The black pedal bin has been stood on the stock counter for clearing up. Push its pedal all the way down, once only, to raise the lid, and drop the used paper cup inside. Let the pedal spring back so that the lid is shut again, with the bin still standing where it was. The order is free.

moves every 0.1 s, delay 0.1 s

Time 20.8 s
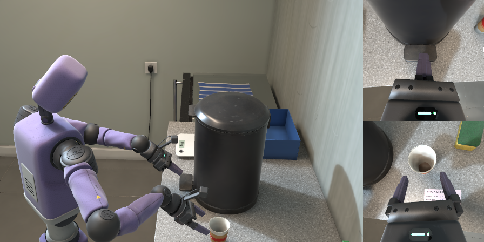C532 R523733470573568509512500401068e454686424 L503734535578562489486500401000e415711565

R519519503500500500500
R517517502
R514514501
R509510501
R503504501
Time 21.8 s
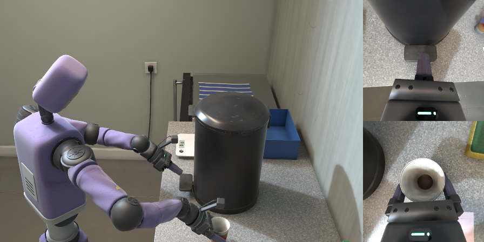C532 R535745472573568509512500401065e466684433 L503734535578562489486500401000e415711565

R498499500500500500497
hold
R498498500500500500497
hold
hold
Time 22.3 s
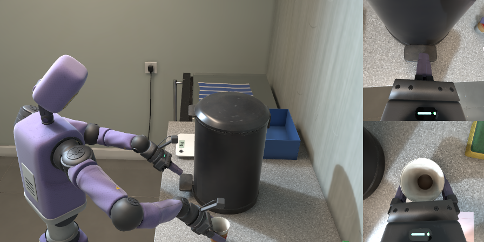C532 R535745472573568509512500401060e466684433 L503734535578562489486500401000e415711565

R498496500
R498488500500500500497
R498477500500500500496
R499466501
R499457502500499499500
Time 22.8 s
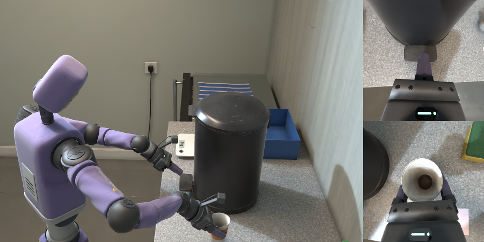C532 R535738472572568509512500401057e464684431 L503734535578562489486500401000e415711565

R499452504500498499500
R499448505500497498500
R499447507501496498497
R499448507501495498496
R499448508500495498509
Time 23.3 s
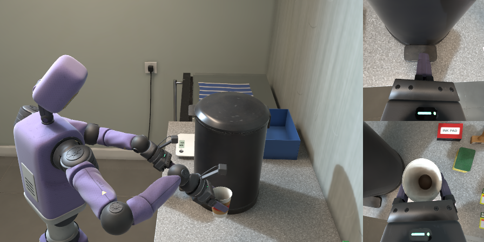C532 R535711475573567513517501402054e461683428 L503734535578562489486500401000e415711565

R499447509501495498497
R499448510501495498500
R499447509501494498500
R499447509501494497500
R499448509500495497500
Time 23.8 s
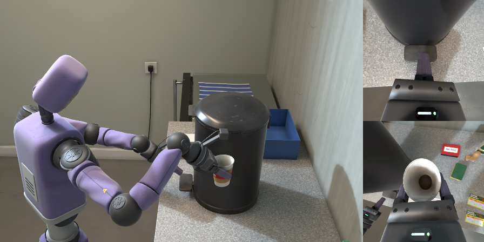C532 R535683479573564522528501404053e466680432 L503734535578562489486500401000e415711565

R499448509500495498500
R499449509501495498500
R499452509501495498500
R499460507500496498500
R499471505500498498500e506483515
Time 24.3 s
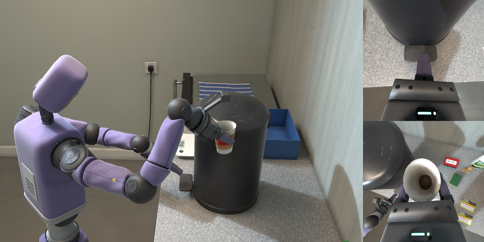C532 R535656484573562530538501407052e475671443 L503734535578562489486500401000e415711565

R498482503
R498491501501500499500
hold
hold
R498499501
L500502500
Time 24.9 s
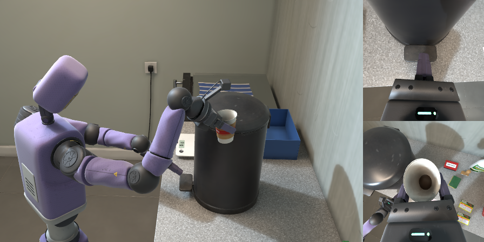C532 R536650485573561531539501408052e476666447 L503734535578562489486500401000e415711565

L503509501
L506515500
L506516500
L504515501
L500512500
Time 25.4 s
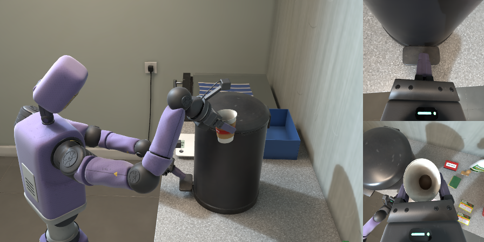C532 R536650485573561531539501408052e476666447 L506740535578562489486500401000e416712562

L498510500
L497511500
L498516501
L499518501
L499519501
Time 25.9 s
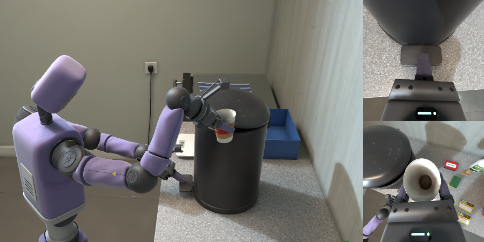C532 R535650485573560531539501408052e476666447 L506745535579560489486500401000e416714560

L498519501
L498517502
hold
hold
hold
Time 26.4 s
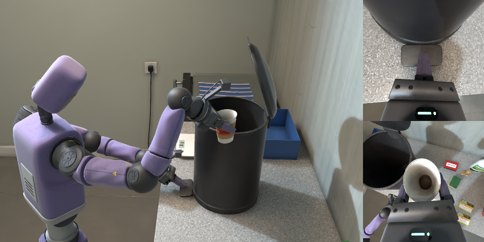C532 R536650485573561531539501408052e477666447 L506750535579560489486500401000e416715558

hold
R498499508
R499499517500499499500
R499499529
R499498540500498500500
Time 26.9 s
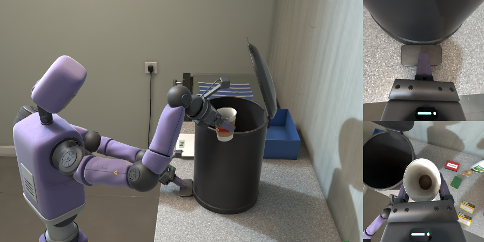C532 R536650488573560532539501408052e477665449 L506750535579561489486500401000e416715558

R499498547500498499500
R498498550500498499500
R498499552500497499500
R499499550
R499502547501498499500
